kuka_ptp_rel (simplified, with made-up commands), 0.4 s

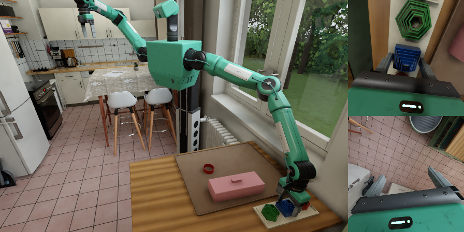R joints 5 128 23 103 -45 104 -154, 397 -418 709, 0 0 -100, 0 100 0, 110. L joints 13 80 -59 48 -63 50 -80, 287 862 38, -1 0 -100, -56 -83 0, 69. Torso joints 853. Base. Camera 996 850 757, -66 -60 -45, -66 75 -2

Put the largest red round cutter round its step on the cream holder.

R: PTP_REL {A1 -0.10, A2 0.04, A3 0.02, A4 -0.09, A5 0.00, A6 -0.01, A7 -0.05}
L: PTP_REL {A1 -2.93, A2 12.98, A3 -1.26, A4 19.76, A5 0.81, A6 -4.09, A7 9.13}
L: GRIP(72.0)
